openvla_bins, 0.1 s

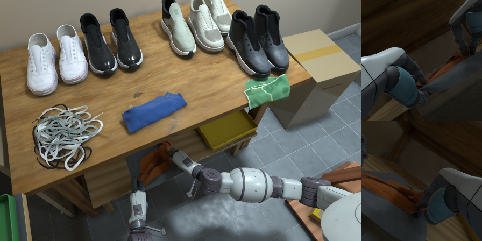R -41 196 1204, -39 11 92, -54 -83 -13, 0, tips 18 47 153, 31 60 154, 5 63 154. L -190 314 1141, -17 -26 95, 12 95 28, 27, tips 22 -40 153, 30 -77 154, 6 -97 155. Base. Camera 1495, 1 -56 -83

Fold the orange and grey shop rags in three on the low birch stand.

128 128 128 128 128 128 1 128 128 128 128 128 128 128 128 128 128 128 128 128 128 128 53 128 127 128 128 128 128 128 128 128 128 128 128
